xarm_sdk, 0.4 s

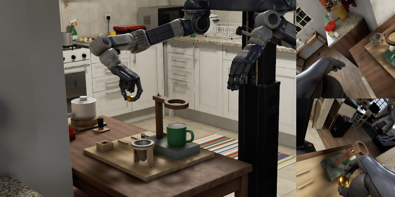R 569 -88 1069, 0 0 -100, -53 85 0, 22, tips 15 28 124, 24 65 125, 6 65 125, -10 42 56, -22 41 51. L 409 342 1160, 0 0 -100, -100 0 0, 96, tips 15 12 123, 21 -106 124, 4 -106 125, -13 -107 122, -28 -104 102. Base. Camera 1707 1436 1525, -61 -76 -24, -77 63 -3
right.set_servo_cartesian([569.3, -88.3, 1068.8, -179.8, 0.1, -147.9])
right.set_gripper_position(196)
right.move_thumb(15.4, 28.0, 124.1)
right.move_index(23.5, 65.1, 124.9)
right.move_middle(6.5, 65.2, 125.1)
right.move_ring(-10.0, 42.1, 56.1)
right.move_little(-21.8, 41.5, 50.8)
left.set_servo_cartesian([409.0, 342.5, 1160.2, 179.8, 0.0, -90.0])
left.set_gripper_position(850)
left.move_thumb(15.1, 12.0, 123.1)
left.move_index(21.1, -105.7, 124.2)
left.move_middle(4.0, -106.2, 125.3)
left.move_ring(-12.5, -106.9, 121.5)
left.move_little(-28.1, -104.4, 102.2)
base.move(0.0, 0.0, 0.0)

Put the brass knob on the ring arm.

right.set_servo_cartesian([514.5, -13.9, 1119.8, -180.1, -0.2, -122.1])
right.set_gripper_position(68)
right.move_thumb(16.4, 39.9, 121.1)
right.move_index(23.0, 60.1, 123.8)
right.move_middle(6.3, 59.5, 123.2)
right.move_ring(-10.2, 42.4, 55.9)
right.move_little(-21.3, 41.1, 51.0)
left.set_servo_cartesian([409.0, 342.9, 1160.2, 179.9, 0.0, -90.0])
base.move(0.1, -0.1, 0.0)
